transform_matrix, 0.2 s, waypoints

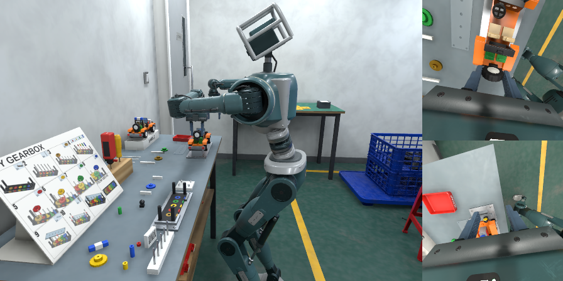R 422 -369 963, -1 -1 -100, -97 -25 1, 57. L 410 -81 926, 0 0 -100, -97 -25 0, 44. Base. Camera -194 1233 1298, 36 -89 -27, -93 -37 -1
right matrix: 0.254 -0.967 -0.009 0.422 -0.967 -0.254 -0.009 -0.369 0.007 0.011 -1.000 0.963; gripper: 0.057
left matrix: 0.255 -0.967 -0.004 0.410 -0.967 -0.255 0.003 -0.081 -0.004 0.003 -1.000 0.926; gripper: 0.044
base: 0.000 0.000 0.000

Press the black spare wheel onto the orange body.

right matrix: 0.254 -0.967 -0.008 0.422 -0.967 -0.254 -0.009 -0.369 0.007 0.011 -1.000 0.963
left matrix: 0.256 -0.967 -0.003 0.410 -0.967 -0.256 0.002 -0.081 -0.003 0.003 -1.000 0.911; gripper: 0.035
